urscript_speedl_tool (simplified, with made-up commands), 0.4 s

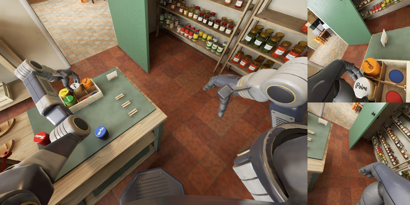R 215 379 269, 0 100 0, -18 0 98, 96, tips 15 -12 123, 21 106 124, 4 106 125, -13 107 122, -28 104 102. L -449 550 489, 0 100 0, -8 0 -100, 45, tips 15 -16 124, 24 -76 125, 6 -76 125, -10 -43 56, -22 -42 51. Base. Camera 1428, 0 83 56, 100 0 0

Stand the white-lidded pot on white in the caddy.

right: speedl(in_tool([0.000, 0.000, 0.000, 0.00, 0.00, 0.00]), a=5)
right: rq_move(0)
right: set_thumb([0.000, 0.000, 0.000])
right: set_index([0.000, 0.000, 0.000])
right: set_middle([0.000, 0.000, 0.000])
right: set_ring([0.000, 0.000, 0.000])
right: set_little([0.000, 0.000, 0.000])
left: speedl(in_tool([-0.001, -0.001, 0.009, 0.00, 0.00, 0.00]), a=5)
left: rq_move(175)
left: set_thumb([0.000, 0.000, 0.000])
left: set_index([0.000, 0.000, 0.000])
left: set_middle([0.000, 0.000, 0.000])
left: set_ring([0.000, 0.000, 0.000])
left: set_little([0.000, 0.000, 0.000])
set_base([0.000, 0.000, 0.000])
